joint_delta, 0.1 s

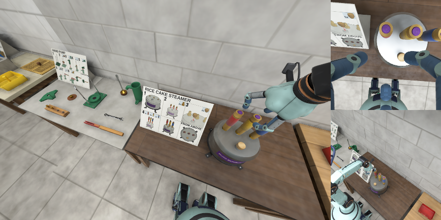R joints -3 -22 116 0 59 119, 343 16 421, 30 2 -95, -42 -90 -15, 60, tips 0 -38 147, 33 19 147, -33 19 147. Torso joints 225. Base. Camera 44 235 723, 56 20 -81, 34 -94 0

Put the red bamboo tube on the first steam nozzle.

done
